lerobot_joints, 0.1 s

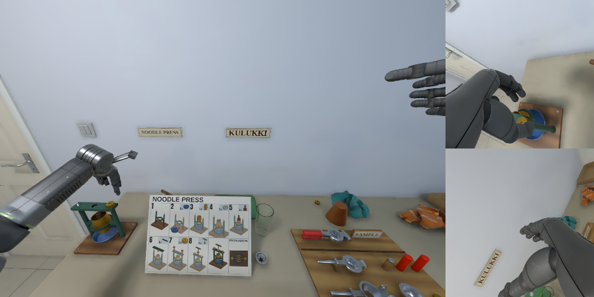R joints 33 131 18 126 -87 58 -30, 354 -298 695, 87 45 -21, 43 -89 -15, 96, tips 15 -12 123, 21 106 124, 4 106 125, -13 107 122, -28 104 102. L joints 71 53 -52 76 44 -85 50, 588 462 281, 0 -1 -100, -80 -60 0, 43, tips 15 -18 124, 24 -76 126, 6 -76 125, -10 -40 63, -22 -39 57. Torso joints 366. Base. Camera 85 2 693, 91 2 -40, 2 -100 0
{"right_j1.pos": 33.2, "right_j2.pos": 131.1, "right_j3.pos": 18.3, "right_j4.pos": 125.6, "right_j5.pos": -87.0, "right_j6.pos": 57.5, "right_j7.pos": -29.8, "right_grip.pos": 100, "right_thumb_x.pos": 14.9, "right_thumb_y.pos": -12.0, "right_thumb_z.pos": 123.1, "right_index_x.pos": 21.1, "right_index_y.pos": 105.7, "right_index_z.pos": 124.2, "right_middle_x.pos": 3.9, "right_middle_y.pos": 106.3, "right_middle_z.pos": 125.3, "right_ring_x.pos": -12.6, "right_ring_y.pos": 106.7, "right_ring_z.pos": 121.6, "right_little_x.pos": -28.1, "right_little_y.pos": 104.4, "right_little_z.pos": 102.2, "left_j1.pos": 70.7, "left_j2.pos": 53.0, "left_j3.pos": -52.1, "left_j4.pos": 76.1, "left_j5.pos": 43.8, "left_j6.pos": -84.6, "left_j7.pos": 50.2, "left_grip.pos": 45, "left_thumb_x.pos": 15.5, "left_thumb_y.pos": -17.9, "left_thumb_z.pos": 124.4, "left_index_x.pos": 23.9, "left_index_y.pos": -75.7, "left_index_z.pos": 125.9, "left_middle_x.pos": 6.3, "left_middle_y.pos": -75.6, "left_middle_z.pos": 125.4, "left_ring_x.pos": -9.6, "left_ring_y.pos": -40.1, "left_ring_z.pos": 63.4, "left_little_x.pos": -21.7, "left_little_y.pos": -39.2, "left_little_z.pos": 57.0, "t1.pos": 365.8, "forward.pos": 0.0, "left.pos": 0.0, "turn_left.pos": 0.0}

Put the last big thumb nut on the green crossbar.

{"right_j1.pos": 33.2, "right_j2.pos": 131.1, "right_j3.pos": 18.3, "right_j4.pos": 125.7, "right_j5.pos": -87.0, "right_j6.pos": 57.5, "right_j7.pos": -29.8, "right_grip.pos": 100, "right_thumb_x.pos": 14.9, "right_thumb_y.pos": -12.0, "right_thumb_z.pos": 123.1, "right_index_x.pos": 21.1, "right_index_y.pos": 105.6, "right_index_z.pos": 124.3, "right_middle_x.pos": 3.9, "right_middle_y.pos": 106.3, "right_middle_z.pos": 125.3, "right_ring_x.pos": -12.6, "right_ring_y.pos": 106.7, "right_ring_z.pos": 121.6, "right_little_x.pos": -28.1, "right_little_y.pos": 104.3, "right_little_z.pos": 102.2, "left_j1.pos": 71.7, "left_j2.pos": 51.9, "left_j3.pos": -52.2, "left_j4.pos": 75.1, "left_j5.pos": 43.6, "left_j6.pos": -84.8, "left_j7.pos": 49.1, "left_grip.pos": 45, "left_thumb_x.pos": 15.3, "left_thumb_y.pos": -18.1, "left_thumb_z.pos": 124.4, "left_index_x.pos": 23.2, "left_index_y.pos": -75.4, "left_index_z.pos": 125.8, "left_middle_x.pos": 6.4, "left_middle_y.pos": -75.9, "left_middle_z.pos": 125.4, "left_ring_x.pos": -9.6, "left_ring_y.pos": -40.0, "left_ring_z.pos": 64.8, "left_little_x.pos": -21.1, "left_little_y.pos": -39.2, "left_little_z.pos": 58.0, "t1.pos": 365.8, "forward.pos": 0.0, "left.pos": 0.1, "turn_left.pos": 0.0}
